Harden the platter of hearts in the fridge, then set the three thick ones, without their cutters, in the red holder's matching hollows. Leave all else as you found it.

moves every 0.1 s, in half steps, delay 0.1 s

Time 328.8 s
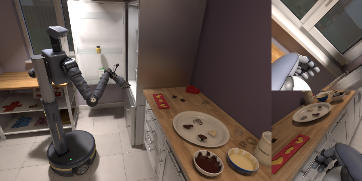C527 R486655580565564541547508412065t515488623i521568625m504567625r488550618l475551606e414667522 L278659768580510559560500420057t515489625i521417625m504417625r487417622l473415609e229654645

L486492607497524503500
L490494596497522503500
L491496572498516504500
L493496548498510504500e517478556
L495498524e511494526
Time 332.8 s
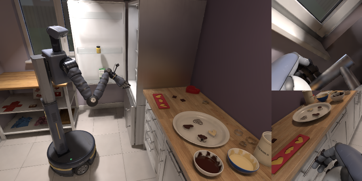C527 R486656580565564541546508412065t515488623i521568625m504567625r488550618l475551606e414667522 L307672802597514520520500402029t515476624i521432625m504434625r488434622l473429609e247645695

Lt500496500i500504500m500505500r500506500l500505500
Lt500496500i500504500m500505500r500506500l500505500
L500498500500502500500t500496500i500504500m500505500r500506500l500505500
Lt500496500i500504500m500505500r500506500l500505500
L500500500500500500500t500495500i500504500m500505500r500506499l500505500
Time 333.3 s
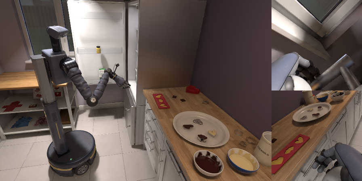C527 R486656580565564541546508412065t515488623i521568625m504567625r488550618l475551606e414667522 L307672802597514519519500402016t515471624i521438625m504441625r487444622l473436609e247644695

L500500500t500501500i500504500m500505500l500505500
Lt500501500i500504500m500505500r500501499l500505500
Li500505500l500505500
Li500505500l500505500
Li500505500l500500499
